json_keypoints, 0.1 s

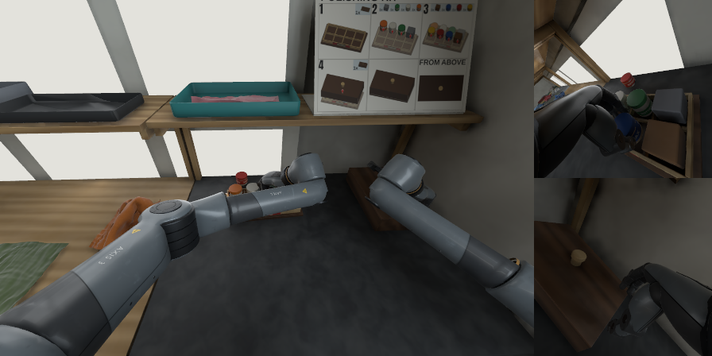R 595 -406 103, 5 -11 -99, 36 -93 12, 62, tips 16 7 124, 27 86 125, 6 86 124, -13 40 67. L 662 8 74, 6 8 -99, -57 -82 -10, 43, tips 17 -17 124, 26 -75 125, 6 -77 124, -13 -42 57. Base. Head 3 38. Camera 137 4 565, 79 4 -62, 5 -100 0
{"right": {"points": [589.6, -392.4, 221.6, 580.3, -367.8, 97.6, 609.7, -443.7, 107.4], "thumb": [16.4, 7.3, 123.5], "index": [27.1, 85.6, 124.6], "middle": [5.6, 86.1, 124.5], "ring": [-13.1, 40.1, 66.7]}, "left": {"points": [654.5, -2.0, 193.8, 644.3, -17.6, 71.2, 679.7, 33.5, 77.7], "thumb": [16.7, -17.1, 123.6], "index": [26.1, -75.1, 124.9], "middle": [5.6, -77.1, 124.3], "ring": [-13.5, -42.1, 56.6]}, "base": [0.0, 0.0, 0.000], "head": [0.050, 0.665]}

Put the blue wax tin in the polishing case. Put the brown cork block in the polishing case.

{"right": {"points": [589.5, -392.4, 221.7, 580.1, -367.5, 97.6, 609.8, -444.0, 107.6], "thumb": [16.6, 6.6, 123.5], "index": [27.5, 85.8, 124.6], "middle": [5.6, 86.3, 124.5], "ring": [-13.2, 40.5, 66.2]}, "left": {"points": [653.6, -1.2, 188.6, 647.6, -10.7, 66.8, 674.6, 28.2, 71.8], "thumb": [17.9, -29.9, 121.7], "index": [25.2, -66.1, 123.6], "middle": [5.6, -72.1, 123.2], "ring": [-13.2, -41.3, 57.1]}}
